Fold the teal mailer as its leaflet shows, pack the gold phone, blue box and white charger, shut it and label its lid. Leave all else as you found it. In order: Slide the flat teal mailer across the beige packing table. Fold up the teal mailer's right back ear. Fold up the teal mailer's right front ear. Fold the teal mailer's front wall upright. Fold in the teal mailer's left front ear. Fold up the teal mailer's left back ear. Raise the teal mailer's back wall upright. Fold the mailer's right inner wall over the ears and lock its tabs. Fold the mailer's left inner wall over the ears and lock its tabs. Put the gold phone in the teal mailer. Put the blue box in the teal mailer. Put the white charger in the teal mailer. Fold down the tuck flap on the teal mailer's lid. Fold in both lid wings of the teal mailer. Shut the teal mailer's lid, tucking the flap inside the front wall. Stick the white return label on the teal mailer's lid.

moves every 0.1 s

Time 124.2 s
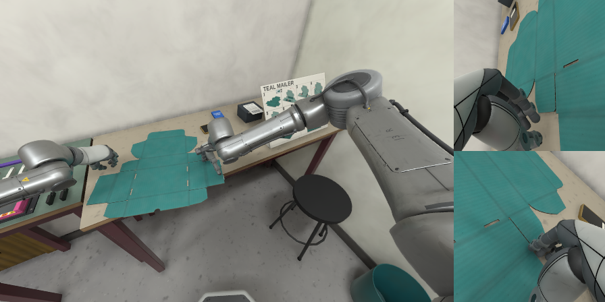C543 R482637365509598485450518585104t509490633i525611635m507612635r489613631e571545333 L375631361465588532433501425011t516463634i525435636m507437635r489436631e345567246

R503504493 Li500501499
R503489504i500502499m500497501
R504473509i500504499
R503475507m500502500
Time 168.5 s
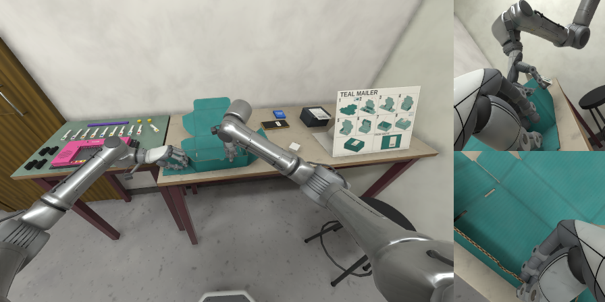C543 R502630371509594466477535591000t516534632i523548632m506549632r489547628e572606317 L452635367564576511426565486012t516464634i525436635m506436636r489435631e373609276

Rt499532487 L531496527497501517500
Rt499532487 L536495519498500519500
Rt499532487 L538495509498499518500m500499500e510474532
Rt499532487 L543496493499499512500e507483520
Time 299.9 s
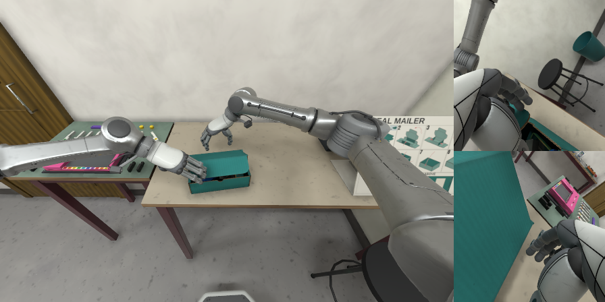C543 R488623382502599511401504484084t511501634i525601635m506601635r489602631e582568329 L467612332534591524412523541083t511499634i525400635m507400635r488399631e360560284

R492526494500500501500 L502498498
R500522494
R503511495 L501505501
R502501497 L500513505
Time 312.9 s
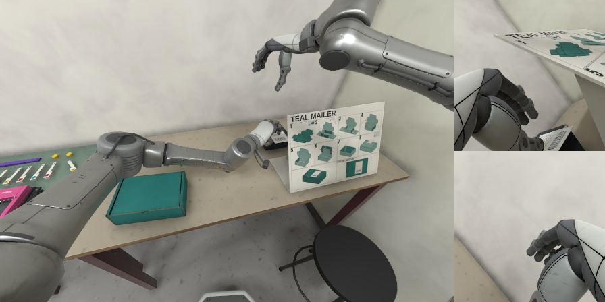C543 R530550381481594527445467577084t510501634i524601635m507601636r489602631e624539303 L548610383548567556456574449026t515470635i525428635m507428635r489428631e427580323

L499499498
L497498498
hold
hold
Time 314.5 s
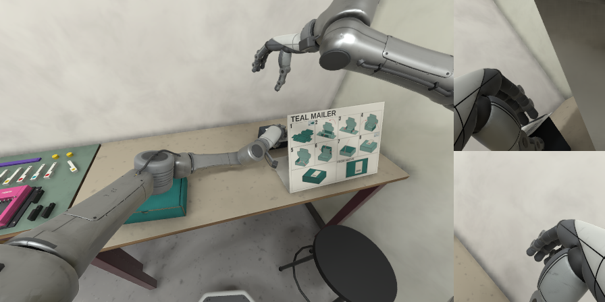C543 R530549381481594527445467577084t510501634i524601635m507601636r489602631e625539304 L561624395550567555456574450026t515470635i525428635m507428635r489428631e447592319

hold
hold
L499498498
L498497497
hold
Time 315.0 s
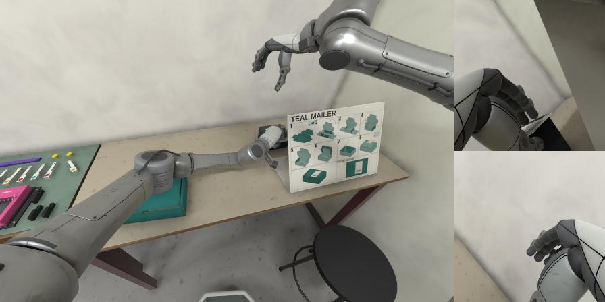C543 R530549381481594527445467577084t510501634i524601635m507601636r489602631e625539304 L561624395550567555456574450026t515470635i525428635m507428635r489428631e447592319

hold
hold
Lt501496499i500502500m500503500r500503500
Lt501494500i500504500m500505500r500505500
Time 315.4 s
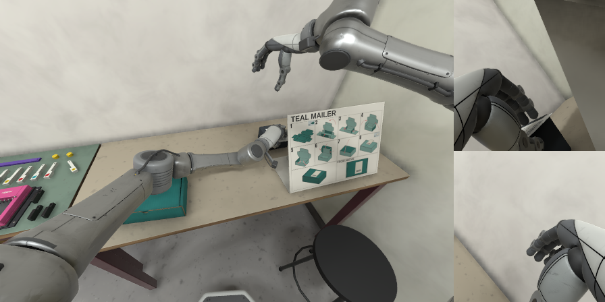C543 R530549381481594527445467577084t510501634i524601635m507601636r489602631e625539304 L561624395550567555456574450025t515470634i525429635m507429635r489428631e447592320

Lm500505500r500505500
Lt501496500i500504500m500505500r500505500
Lt501495500i500504500m500505500r500505500
Lt501495500i500504500m500505500r500505500
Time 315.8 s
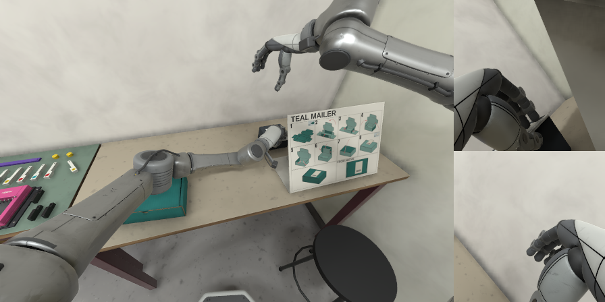C543 R530549381481594527445467577084t510501634i524601635m507601636r489602631e625539304 L561624395550567555456574450012t516463634i525434635m507435635r489435631e447592320

Lt501496500i500504500m500505500r500505500
Lt501495500i500504500m500505500r500505500
Lt500500499i500504500m500501500r500505500
Lt500496499i500501500m500502499
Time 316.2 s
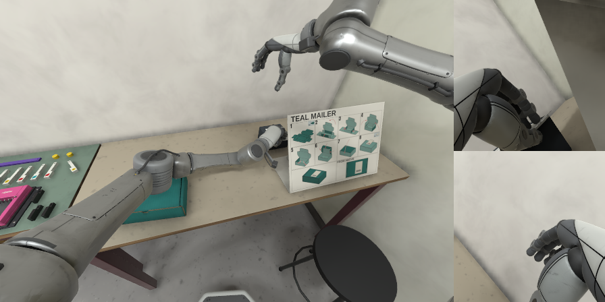C543 R530549381481594527445467577084t510501634i524601635m507601636r489602631e625539304 L561624395550567555456574450006t517460635i525437636m507439636r489442632e447592320

Lt501492497i499503498m500503498
Lt501491498
Lt501492498i499504499r500501500
Lt500494498m499505498
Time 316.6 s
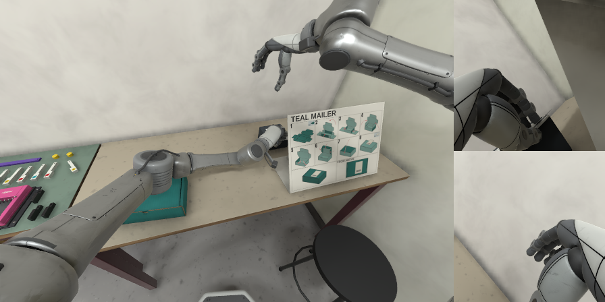C543 R530549381481594527445467577084t510501634i524601635m507601636r489602631e625539304 L561624395550567555456575450004t517458634i525437635m507438636r489443632e447592320

Lt500493498i499506499
Lt500492498i499506498
Lt500490497m500505498
Rm500499500 L499496498t500489496i499506497
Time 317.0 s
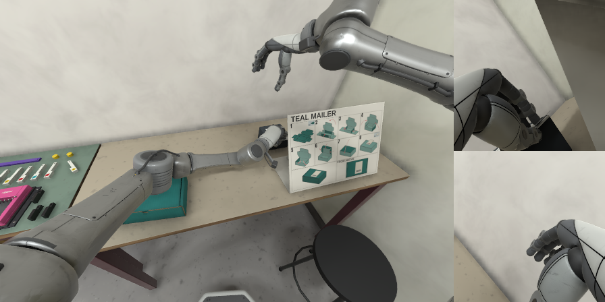C543 R530549381481594527445467577084t510501634i524601635m507601636r489602631e625539304 L561623395550566555456575450004t517458634i524438635m506439636r489443632e447592320

L498491497500500501500t500489496i499507497e499491504
L495482494t500489496i499509497m500505498e492484507
L487472491t499490496m500504498e481479509
L478467490t499494497i499505498e471475509
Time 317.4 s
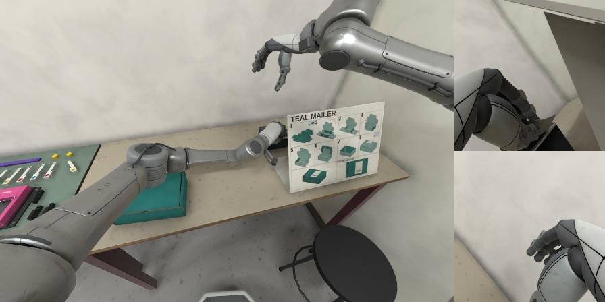C543 R530549381481594527445467577084t510501634i524601635m507601636r489602631e624539303 L558617393549567555455574450000t518453633i524441634m506442635r489444632e441586322

L472463488t499493497i499505498m500504498e467471509
L469463486t499490497i499506498e464470506
L468465484499500499500t499488496i499507497m500505498e464472503
L466471481497498496500t499487495i499508497e464481499
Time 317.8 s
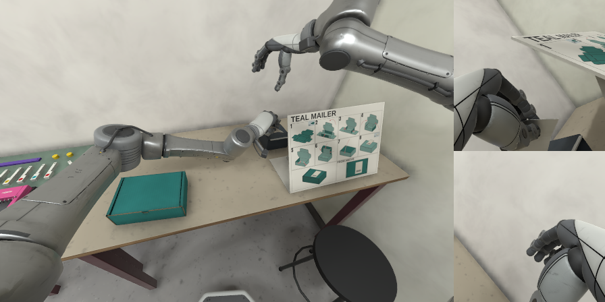C543 R530549381481594527445467577084t510501634i524601635m507601636r489602631e625539303 L546602388550567555456574450000t518453633i524441634m507442635r489444632e426573325

L463481478494495492500t499488495i499509497m499506497r500501500e463495494
L462489476493492489500t498488495e464507490
L462494475492492488500t498488495e467512488
L470496480493493490500t498487495m500506497
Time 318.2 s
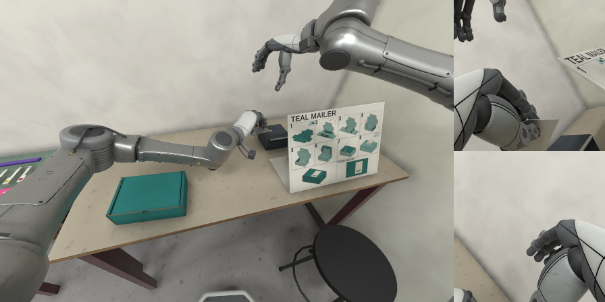C543 R530549381481594527445467577084t510501634i524601635m507601636r489602631e625539304 L530596378554565554472574439000t518454633i524441635m506442635r489445632e410573321

L485498490t498487495
Lt498487495
L500499499t497490496i499507497
Lt497493498i499505498m500505498
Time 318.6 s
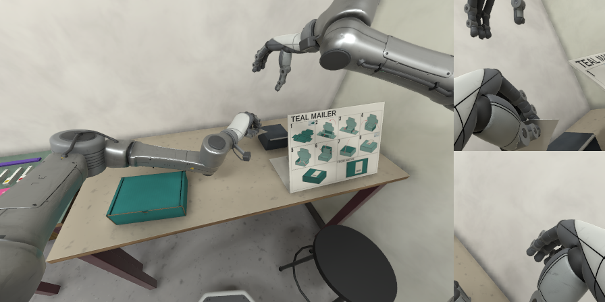C543 R530549381481594527445467577084t510501634i524601635m507601636r489602631e625539304 L527596375555564553477573436000t518454633i524441635m506442635r489445632e407575320

Lt497493498
Lt496493497
R497498498 Lt496493497i500505498
R497498498 Lt496492497r500501500
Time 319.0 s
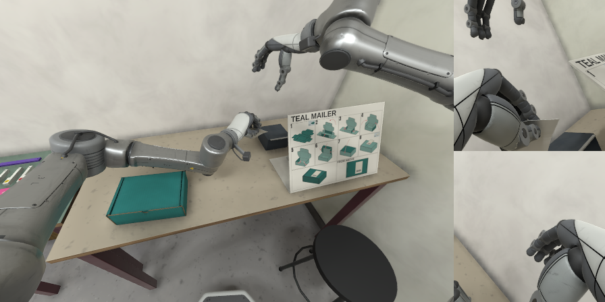C543 R530549381481594527445467577084t510501634i524601635m507601636r489602631e625539304 L527596375555564553477573436000t518454633i524441634m507443635r489445632e407575320

Lt496492497
R498499498 Lt496492497
Lt496492497
Lt496492497
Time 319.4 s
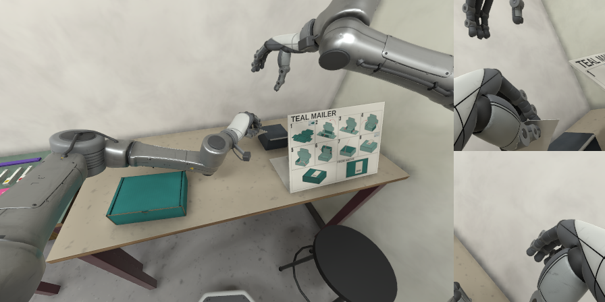C543 R529549381481594527445467577084t510501634i524601635m507601636r489602631e625539304 L527596375555564553477573436000t518454633i525442634m507443635r489445632e407575320

Lt496492497m499505497 B498502502
Lt496492497 B491509510
Lt496492497 B480519521
R494496495 L495497496500500499500t496492497 B469528532
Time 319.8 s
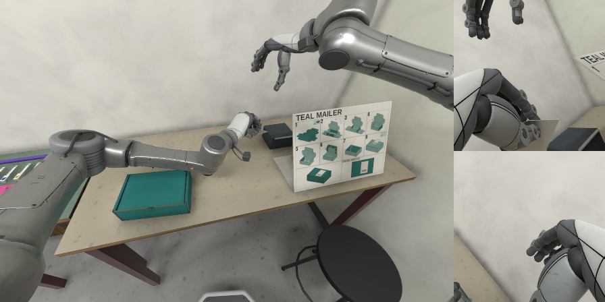C543 R528550380480594526446467577084t510501634i524601635m507601636r489602631e622539302 L526596375554565553477573435000t518454633i525441634m506443634r489445632e404574318

Lt496492497 B461534540
Lt496492497 B457537543
Lt496492497 B458537543
Lt496492497 B463534539
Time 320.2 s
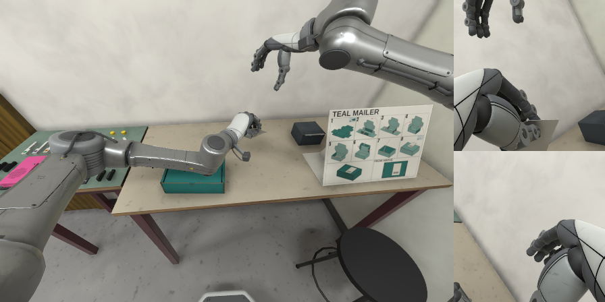C543 R529548380481594527445467577084t510501634i524601635m507601636r489602631e626539304 L527595375555564553478573435000t518455633i525441634m506443634r489445632e408575320

Lt496492497 B470527532
Lt496492497 B480518522
Lt496492497 B491508510
Lt496492497
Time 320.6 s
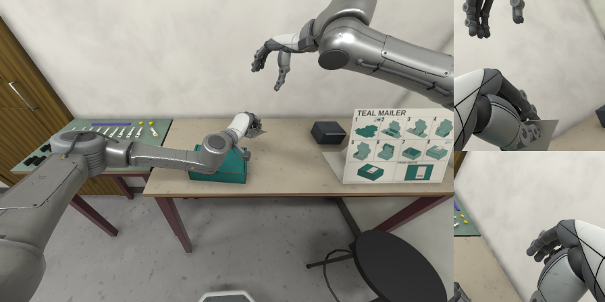C543 R530549382482595527445467577084t510501634i524601635m507601636r489602631e626539306 L527596376556564553478573436000t518455633i525441634m506443634r489445632e409575321

Lt496492497
Lt496492497
Lt496492497m500505497
Lt496492497
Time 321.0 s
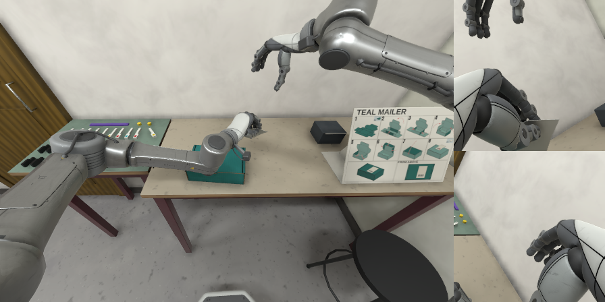C543 R529549381481594527445467577084t510501634i524601635m507601636r489602631e624539303 L527596375555565553477573435000t518454633i525441634m506443634r489445632e406575319

Lt496492497
Lt496492497
Lt496492497
Lt496492497
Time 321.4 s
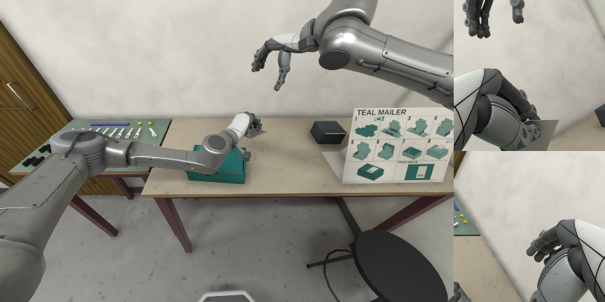C543 R529549381481594527445467577084t510501634i524601635m507601636r489602631e625539304 L527596376555564553477573435000t518454633i525441634m507443634r489445632e407575320

Lt496492497
Lt496492497e499521494
Lt496492497e501541488
Lt496491497m499506497e504550484
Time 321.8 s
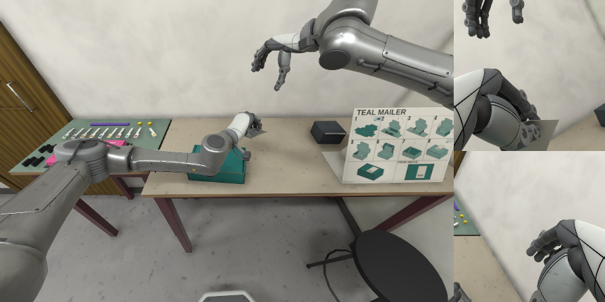C543 R529549381481594527445467577084t510501634i524601635m507601636r489602631e625539304 L527596375555565553477573435000t518454633i525441634m507443634r489445632e407583318

L499499499t496491497e508552481
Lt495489496i499506498e512551479
Lt496487495i499507497m500507496e516549478
Lt496487495i498508497e520547477
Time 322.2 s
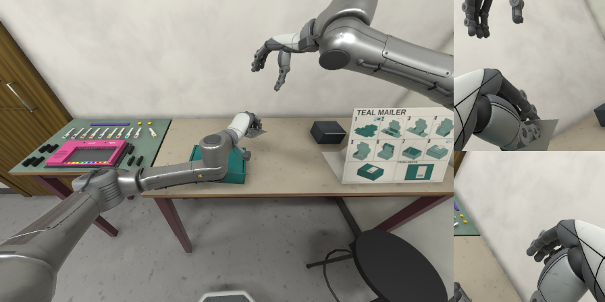C543 R529549381481594527445467577084t510501634i524601635m507601636r489602631e625539304 L527596375555565553477572435000t518454633i525441635m506443634r489445632e411604309

Lt495487495e518536481
Lt495487495
Lt495491497i500505498m500506497
Lt496492497
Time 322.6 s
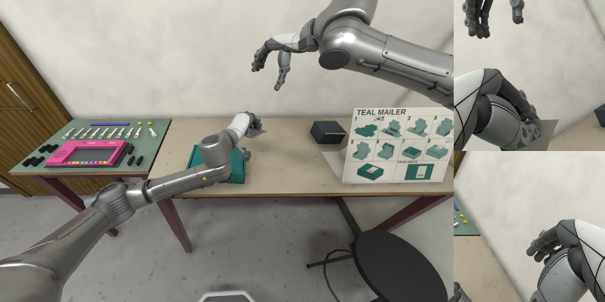C543 R529549381481594527445467577084t510501634i524601635m507601636r489602631e625539304 L527596376555565553477573435000t518454633i524441635m506443634r489445632e415613304

Lt496492497
R499500498 L498499499t496492497i499504498
R499511497499495497500 L487501496499502494500t496492497
R499526495497488493500 L474504492498504488500t496492497
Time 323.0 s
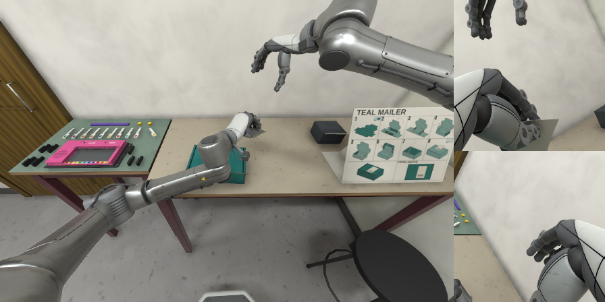C543 R529551381482595526443469576084t510501634i524601635m507601636r489602631e624540304 L525596375558563552479573435000t518454633i525441634m507443634r489445632e413614303

R498535494495485491500 L466507489498505485500t495490496i499506498
R498536494495484490500 L465507489498506484500t495488496i499507498m499507497
R499536494495484490500 L465508490497506484500t496487495i498508497m499507496
R499536494495485490500 L466508490497506484500t496487495
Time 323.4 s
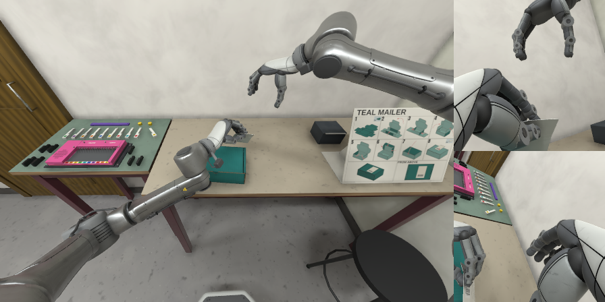C543 R530567378491598516423483561084t510501634i524601635m507601636r489602631e624543305 L511599371574550544490574433000t518454633i525441635m506443634r489445632e404626286

R499536493496485490500 L467508489497506484500t495486495
R500536493496484491500 L467508489497505483500t495486494m500507496
R499535493495484491500 L466508489497505483500t495487494i499509496
R499536494495485490500e486508513 L465509489497506483500t495487494
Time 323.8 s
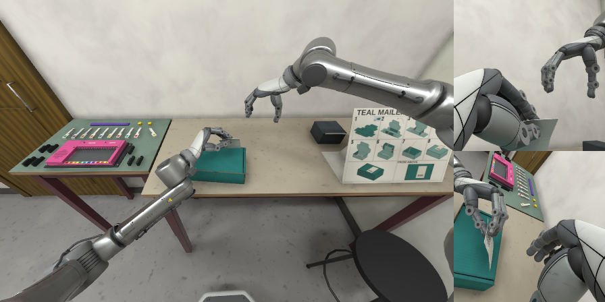C543 R530583376502600508409499542084t510501634i524601635m507601636r489602631e621547309 L497602366588532535502572430000t518454633i524441634m507444634r489445632e400635269

R498536494495485490500e485508513 L477505493498504489500t495487495i499508497
R499535494496485490500e484511514 L493501498t495486495
R500536494496484490500e485512512 Lt495488496i499506498
R500536493496485491500 L503499500501500501500t496492497i499505498m499505497
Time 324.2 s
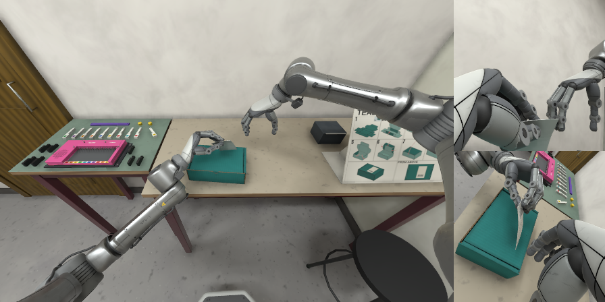C543 R531600373516599504403515519084t510501634i524601635m507601636r489602631e615551314 L492603364592524532507570429000t518454633i525441635m507444634r489445632e400637264

R499524495497490494500 Lt495492497
Lt496492497
Lt496491497
R500498498 Lt496491497
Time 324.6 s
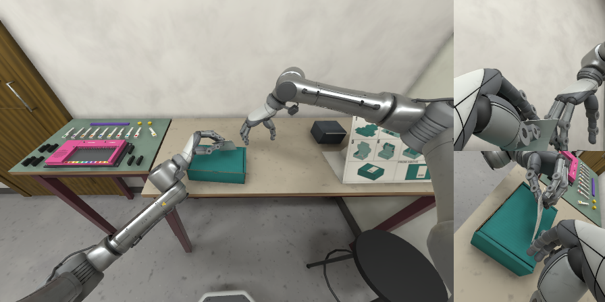C543 R531606372521598502403521509084t510501634i524601635m507601636r489602631e613553316 L492603364592524532506570429000t518455633i524441635m506444634r489445632e400637265

R500499498500500500500 Lt495491497
Lt495491497
R500500499 Lt495491497
R501500500 L500500500t495491496
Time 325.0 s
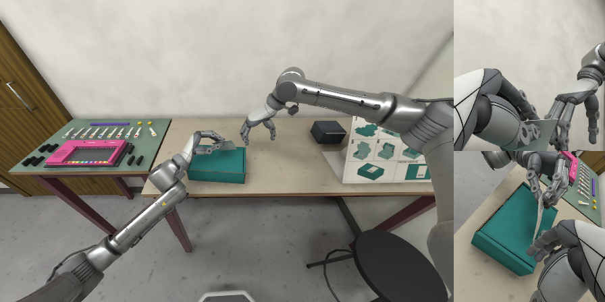C543 R531606372521598502403521509084t510501634i524601635m507601636r489602631e613553316 L492603364592524532506570429000t518454634i524441635m506444634r489445632e400637265

Lt495491496
Lt495491497
Lt495491497
Lt495491497
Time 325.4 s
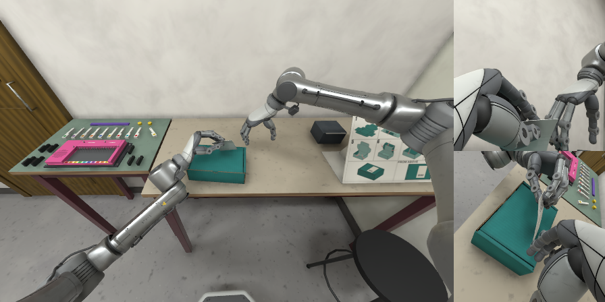C543 R531606372521598502403521509084t510501634i524601635m507601636r489602631e613553316 L493603365592524532506570429000t518455633i524441635m506444634r489445632e400637265

R496500499 L499499499500499503500t495491496
R488502500 L499499499501498509500t495491496
R482503500 L498501498502497513500t495491496
R479504501 L497509495502497513500t495490497
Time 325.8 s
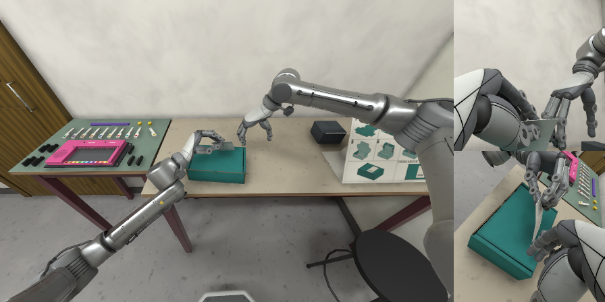C543 R527607373521598502403521509084t510501634i524601635m507601636r489602631e610554318 L492604365587534535500572430000t518455633i524441635m506444634r489445632e395633267

R479504501 L498516491501498509500t495491497
R480503501 L498521488t495491497
R480503500 L499522488496500500500t495491496
R479504500 L500519492489500500500t495491496
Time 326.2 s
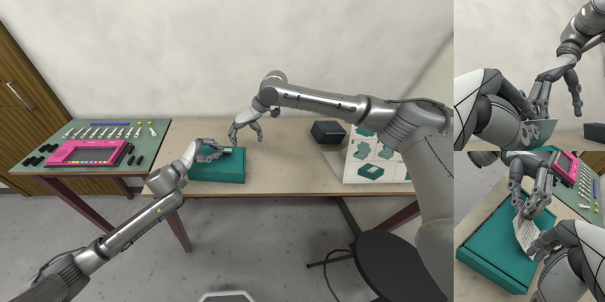C543 R518609373521598502403521509084t510501634i524601635m507601636r489602631e603556322 L491612361584541536496571429000t518455633i524441635m506444634r489445632e393634262

R479503501 L500516497483500501500t495491497
R479502501 L500515499481501502500t495489496i499506498m500506497e475470521
R480506500 L499513499484500502500t495487495i499507497e479473519
R486518500 Lt495485494i499508497m500506497r500503498e490487510
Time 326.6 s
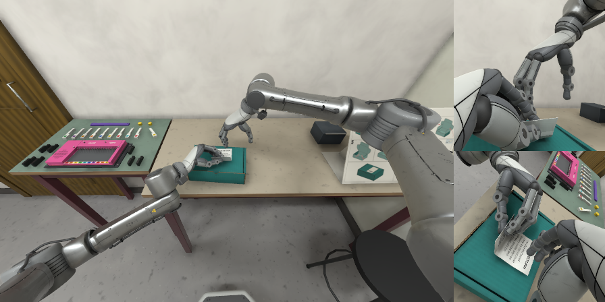C543 R509612374521598502403521509084t510501634i524601635m507601636r489602631e596558325 L491620360583550525495551414000t518456634i524442634m506445633r489444632e385626268

R492527499 L500500498499500501500t501484494m500502500
R498525499 Lt502482493m500503499
R501516499 Lt502482493
R502508499 Lt502482493i498508497m500504498r500504498
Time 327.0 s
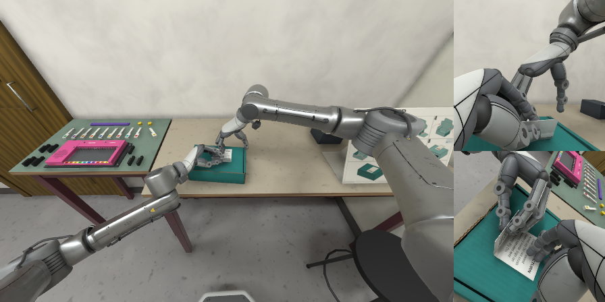C543 R506620375520598503402520509083t510501634i524601635m507599635r489602631e594564326 L491620360583551524494550414000t518455634i525442635m506444634r489443632e384625269

Ri501500500m499502500 Lt502482493
Lt502483493i499509496
Lt501483493m500505498r500504498
Ri501501501m499503501 Lt501490496i499506498m500503499r500502499
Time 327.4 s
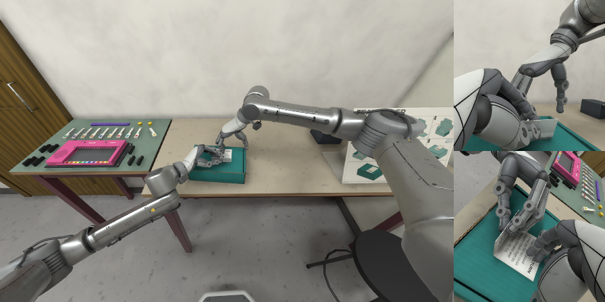C543 R506620375519598503402518509082t510501634i525600635m507599635r489602631e595564326 L491620360583551524494550414000t518454634i525441635m506444634r489443632e384625269

Lt500498500i499501500m500501500r500501500
Rm499504501 Lt500501500i499499500m500499500r500499500
hold
Rm500503500 Li500498500m500498500r500498500
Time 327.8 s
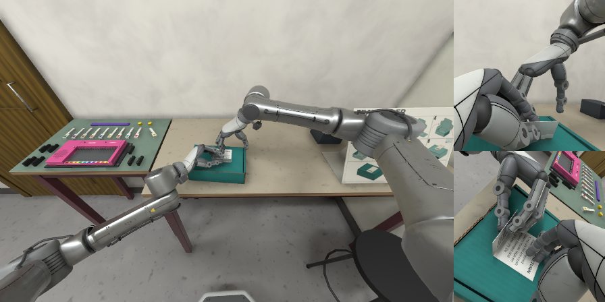C543 R506620375518598503402518509083t510501634i525600636m506600635r489602631e595564326 L491620360583551524494550414000t517457634i524441635m507443635r489443631e384625269

Lt500500499i500498500r500498500
Rm500504500 Lt500503499i500495500m500496500r500495500
Lt499509499i500492500m500491500r500491500
Ri500502499 Lt498513500i501490501m500489501r500488500
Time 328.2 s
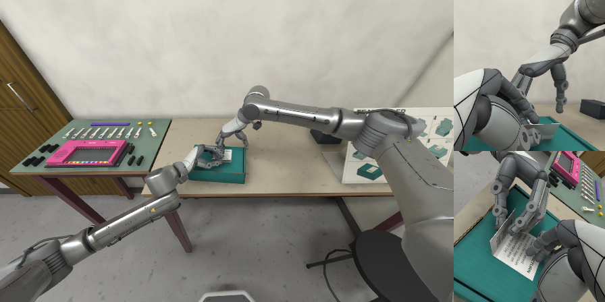C543 R506620375518598503402518510083t510501634i525600636m506601635r489602631e595564326 L491620360583551524494550414009t517461633i524435635m507438634r489437631e384625269

Lt498512500m500491501r500492500
Lt499509500i501498500
hold
hold
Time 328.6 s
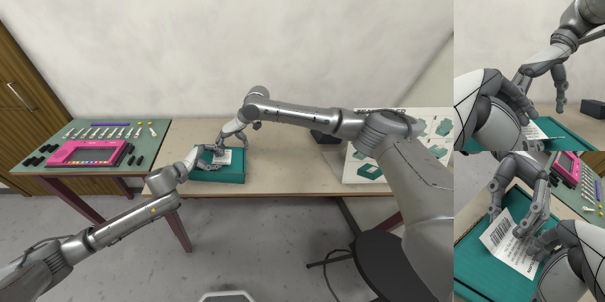C543 R506620375518598503402518509084t510501634i525601635m506601635r489602631e595564326 L491620360583551524495550414028t515474634i525430635m507429635r489429631e384625269

L499499497t500500501
Rm501503501 L499498495t500499501
L499498493t500498501
L499498493t500498500
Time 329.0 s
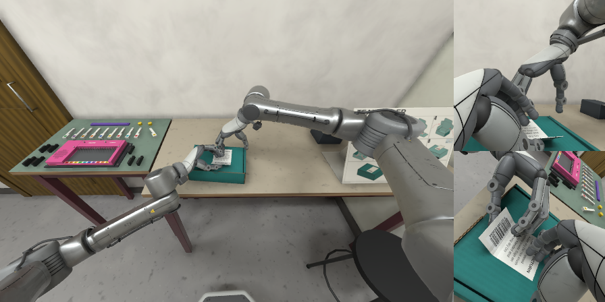C543 R506620375518598503402518509083t510501634i526600635m507601635r489602631e595564325 L491620359583551524495550414026t515472635i525430635m507429635r489429631e384625268

Ri499502500 L500497494
Ri498502501 L500497494
L500497494500501499500
Rm499503501 L500497495t500501500
